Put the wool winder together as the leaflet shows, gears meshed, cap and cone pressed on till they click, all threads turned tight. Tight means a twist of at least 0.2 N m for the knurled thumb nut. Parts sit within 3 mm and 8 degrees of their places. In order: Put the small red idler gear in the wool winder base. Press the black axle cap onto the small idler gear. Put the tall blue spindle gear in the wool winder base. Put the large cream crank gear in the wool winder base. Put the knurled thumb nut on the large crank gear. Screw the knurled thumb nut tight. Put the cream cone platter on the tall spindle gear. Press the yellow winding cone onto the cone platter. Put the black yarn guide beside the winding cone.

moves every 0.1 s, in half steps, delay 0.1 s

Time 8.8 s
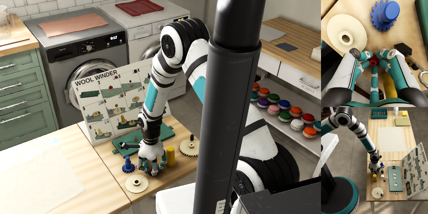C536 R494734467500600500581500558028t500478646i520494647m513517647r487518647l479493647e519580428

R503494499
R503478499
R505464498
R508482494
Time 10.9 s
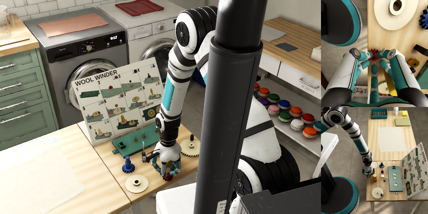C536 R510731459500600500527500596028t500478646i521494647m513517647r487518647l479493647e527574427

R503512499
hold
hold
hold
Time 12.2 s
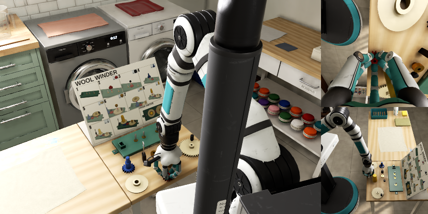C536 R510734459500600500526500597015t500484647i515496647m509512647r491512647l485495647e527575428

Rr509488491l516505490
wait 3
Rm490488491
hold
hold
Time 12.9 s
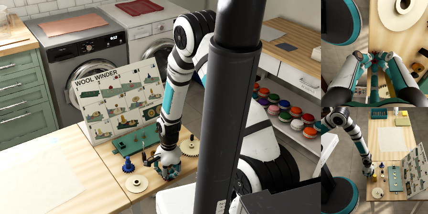C536 R510734459500600500526500597013t500485646i514496646m509512647r491512646l485496647e527575428

hold
hold
R503494499
R503478499i485503491r509489492
R503458499500502500500
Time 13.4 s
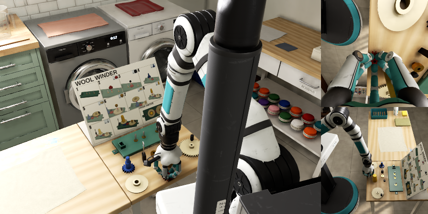C536 R510732459500600500526500597013t500485646i514496646m509512646r491512646l485496647e527574427

R502434501500504500500
R498418506500504500500
R488418530500504500500
R475430559500506500500
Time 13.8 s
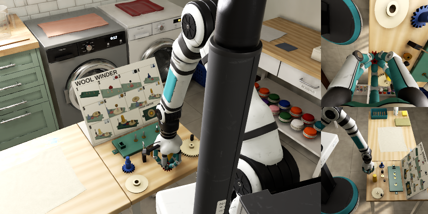C536 R509716462500600501529499596013t500485646i514496646m509512646r491512646l485496647e532563419

R465462583498506499500
R457492597498506499500
R456506601500506500500
R456506601502506501500
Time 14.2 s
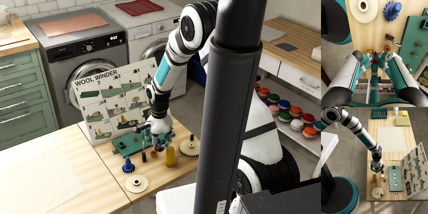C536 R499712483500600500534500594013t500485646i514496646m509512646r491512646l485496647e529570425

R457506597502504501500
R458506595501504503500
R463506587501504503500
R467508575502504501500
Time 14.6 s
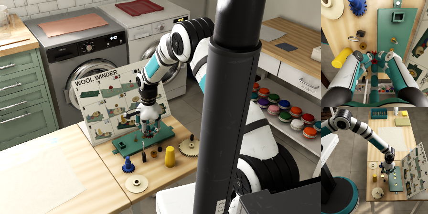C536 R489713504500600499537501593013t500485646i514496646m509512646r491512646l485496647e525585434

R472512562502504501500
R478516550502504501500i485502492m489489491r509490492l516504491
R490522528
R499524510
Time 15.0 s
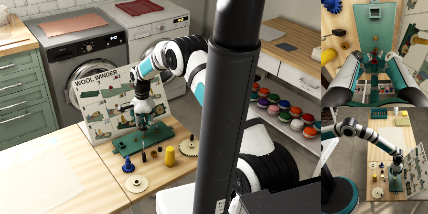C536 R484718515500600500539500592013t500485646i514496646m509512646r492512646l485495647e522597440

R502514501
hold
hold
hold
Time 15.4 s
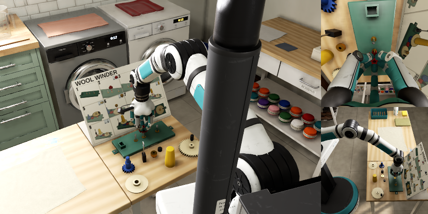C536 R484720515500600500539500592013t500485646i514496646m509512646r492512646l485495647e522599440

R503500499
R504504499499496502500
R504508499499494502500
R504508499
R503508499
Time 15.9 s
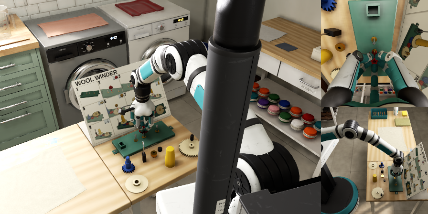C536 R484721515499600500537501593013t500485646i514496646m509512646r492512646l485495647e522600441

R503508499
R503508499
R503508499
R503510499
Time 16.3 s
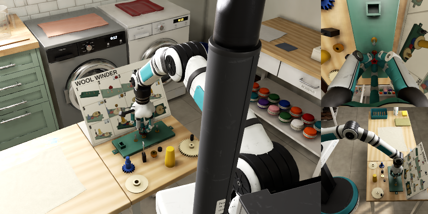C536 R484724515499600500537501593013t500485646i514496646m509512646r492512646l485495647e522601441

R503510499
R503508499
R503508499
R503508499
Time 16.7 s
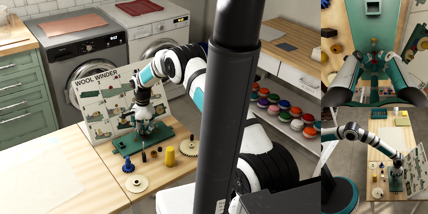C536 R484726515499600500537501593013t500485646i514496646m509512646r492512646l485495647e521603442

R501510498
R501510498
R503508499
R503506499
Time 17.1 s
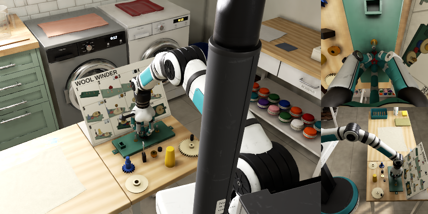C536 R484729515499600500537501593013t500485646i514496646m509512646r492512646l485495647e521605442

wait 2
R503498499t500507496i490501495m493492495r506494496l511502494
R503496499t500502499i498500499m498498499r501498499l503501499
Rt500499500i501500500m500501500r500501500l499500500
hold
Rt500499499m500501499r500501499l499500499
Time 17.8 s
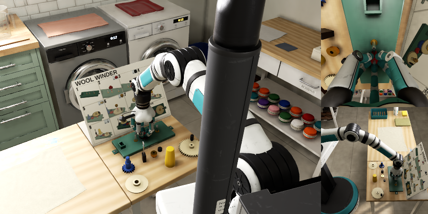C536 R484729515499600500537501593017t500483646i516495647m510513647r491513646l484495647e521605442

Ri501499499m500501499r500501499
R503496499t500496500i503498500m502503500r498503500l497499500
R503492499500502500500t500495501i506497500m504506500r496505501l494498500
R503474497502516501500i505498500m503504500r497504501l495498500
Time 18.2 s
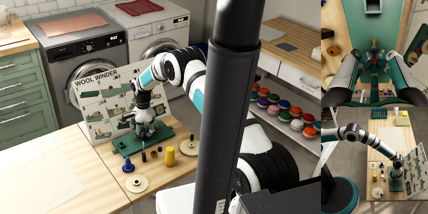C536 R484729515499600500537501593023t500480646i519494646m511516646r489516646l481494647e521605442

R507456492504532501500i503499500l497499500
R521456478504546501500
R537464460501554503500
R548474449503558503500
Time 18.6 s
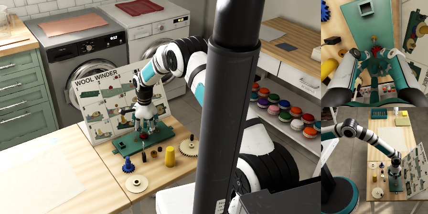C536 R488721511498600503565499576028t500478647i521493646m513518646r487518647l478493647e524592438

R551484446503558503500
R548490447501552503500
R544492454502544501500
R537494462502536501500
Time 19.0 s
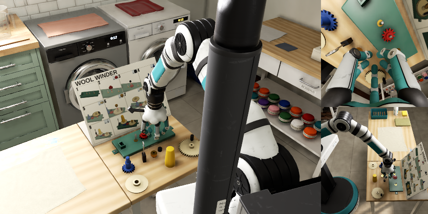C536 R499718500498600506590499544028t500478647i521493646m513518646r487518647l478493647e529580433

R528494469501528503500
R517496483499516502500
hold
hold
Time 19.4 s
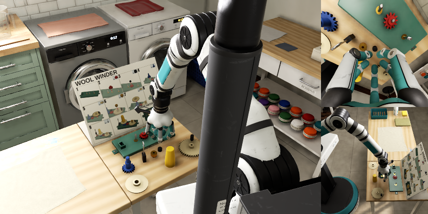C536 R502718496498600507595500531028t500478647i521493646m513518646r487518647l478493647e530577432

hold
R502530501
R502560505
R502566507
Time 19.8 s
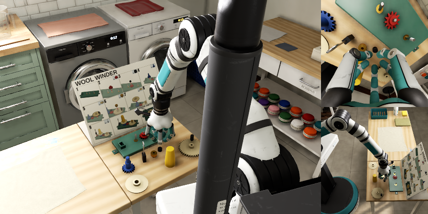C536 R502725497498600506595500531028t500478647i521493646m513518646r487518647l478493647e529582435

R501558504
R502546501
R502532501
R503516499
